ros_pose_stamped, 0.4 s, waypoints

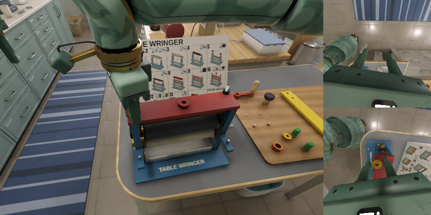R 402 101 250, 1 0 -100, 83 56 1, 36. L 496 463 287, 0 1 -100, 100 5 0, 54. Base. Head 7 45. Camera 178 10 500, 70 8 -71, 12 -99 0
right_pose: {position: {x: 0.4015, y: 0.1009, z: 0.2502}, orientation: {x: 0.471, y: 0.882, z: 0.003, w: 0.003}}
right_gripper: {position: 0.0356}
left_pose: {position: {x: 0.4961, y: 0.4634, z: 0.2866}, orientation: {x: -0.689, y: -0.725, z: -0.001, w: 0.005}}
left_gripper: {position: 0.0537}
base: {forward: 0.0000, left: 0.0000, turn_left: 0.000}
head: {pan: 0.117, tilt: 0.791}

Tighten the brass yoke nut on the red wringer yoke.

right_pose: {position: {x: 0.4016, y: 0.1003, z: 0.2498}, orientation: {x: 0.078, y: 0.997, z: 0.001, w: 0.003}}
left_pose: {position: {x: 0.4962, y: 0.4636, z: 0.2863}, orientation: {x: -0.689, y: -0.725, z: -0.001, w: 0.005}}
base: {forward: 0.0000, left: 0.0001, turn_left: 0.000}
head: {pan: 0.118, tilt: 0.791}
